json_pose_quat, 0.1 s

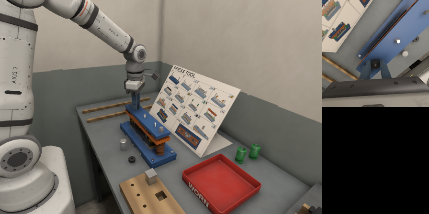R 480 129 142, 0 0 -100, -67 -74 -1, 24. Base. Camera 187 -529 490, 48 76 -44, 85 -52 4
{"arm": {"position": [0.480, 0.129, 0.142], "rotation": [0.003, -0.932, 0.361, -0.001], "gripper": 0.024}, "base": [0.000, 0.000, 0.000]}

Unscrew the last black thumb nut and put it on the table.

{"arm": {"position": [0.479, 0.128, 0.142], "rotation": [0.005, -0.993, 0.121, -0.004], "gripper": 0.000}}
